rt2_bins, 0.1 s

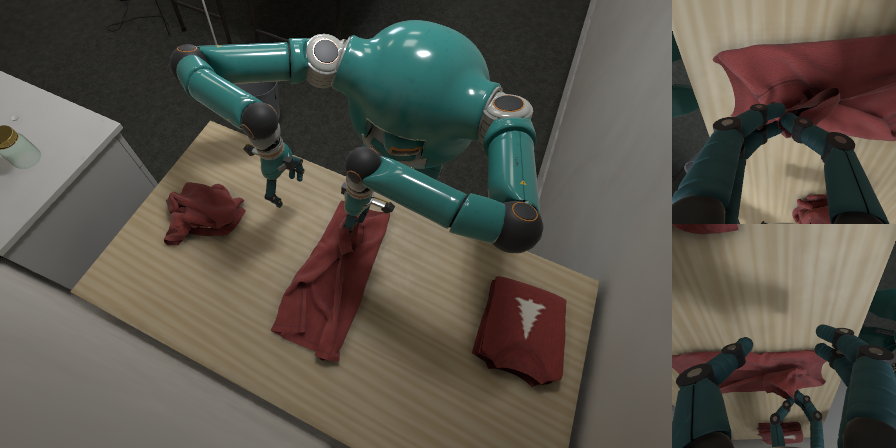R 408 -185 122, -1 14 -99, -100 0 1, 70, tips 0 -44 145, 12 43 147, -12 43 147. L 394 1 89, 0 0 -100, 100 -4 0, 0, tips 0 5 143, 12 -7 145, -12 -7 145. Base. Camera 818 139 950, -41 -18 -90, -43 90 1

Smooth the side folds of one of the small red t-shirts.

0 128 130 128 128 128 128 114 128 128 128 128 128 128 128 128 128 128 130 130 128 128 128 255 128 128 128 128 128 128 128 128 128 128 128 128
